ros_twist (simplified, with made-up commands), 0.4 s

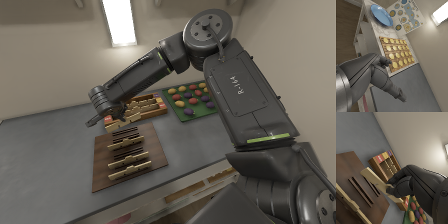R 548 -87 976, 0 -27 -96, 100 -3 1, 0, tips 12 32 105, 21 44 106, 5 46 105, -8 33 49, -18 33 44. L 421 607 1056, 69 -68 -25, -50 -70 50, 81, tips 13 10 103, 18 -89 104, 3 -90 105, -11 -90 102, -24 -88 86. Base. Head -33 42. Camera 122 -41 1358, 63 -40 -67, -54 -84 0

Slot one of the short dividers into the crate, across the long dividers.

right_twist: {linear: {x: 0.131, y: -0.119, z: 0.016}, angular: {x: -0.08, y: -0.02, z: 1.34}}
right_gripper: {position: 0.000}
right_thumb: {thumb_x: 0.000, thumb_y: 0.000, thumb_z: 0.000}
right_index: {index_x: 0.000, index_y: 0.000, index_z: 0.000}
right_middle: {middle_x: 0.000, middle_y: 0.000, middle_z: 0.000}
right_ring: {ring_x: 0.000, ring_y: 0.000, ring_z: 0.000}
right_little: {little_x: -0.001, little_y: 0.002, little_z: -0.002}
left_twist: {linear: {x: 0.000, y: -0.001, z: 0.000}, angular: {x: 0.00, y: 0.00, z: 0.00}}
left_gripper: {position: 0.081}
left_thumb: {thumb_x: 0.000, thumb_y: 0.000, thumb_z: 0.000}
left_index: {index_x: 0.000, index_y: 0.000, index_z: 0.000}
left_middle: {middle_x: 0.000, middle_y: 0.000, middle_z: 0.000}
left_ring: {ring_x: 0.000, ring_y: 0.000, ring_z: 0.000}
left_little: {little_x: 0.000, little_y: 0.000, little_z: 0.000}
cmd_vel: {linear: {x: 0.000, y: 0.000}, angular: {z: 0.000}}
head: {pan: 0.00, tilt: 0.00}
